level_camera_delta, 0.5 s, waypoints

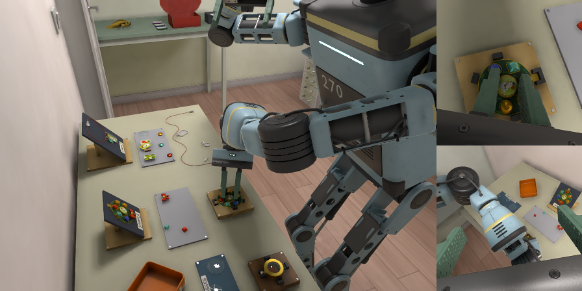R 52 176 786, -21 53 -82, -97 2 26, 110. L 31 596 638, -10 77 -64, -99 -1 14, 24. Camera 1429, 0 56 83, 100 0 0

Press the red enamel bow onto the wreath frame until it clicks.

R500500500 L498490500501504500515
